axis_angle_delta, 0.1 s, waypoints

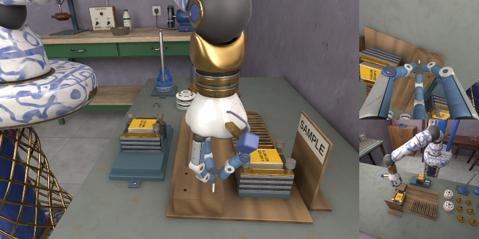R 564 -262 87, 1 2 -100, -99 15 0, 11, tips 0 -14 146, 11 6 146, -12 7 145. Base. Camera 541 -579 355, -9 88 -47, 100 8 -3

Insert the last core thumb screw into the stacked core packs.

position: -2.0 1.4 5.4; rotation: -0.01 -0.01 1.00 8.9; gripper: 0.0; thumb: 0.0 0.6 -0.3; index: -1.0 -0.5 -0.5; middle: 0.9 -0.5 -0.5
base: 0.0 0.0 0.0
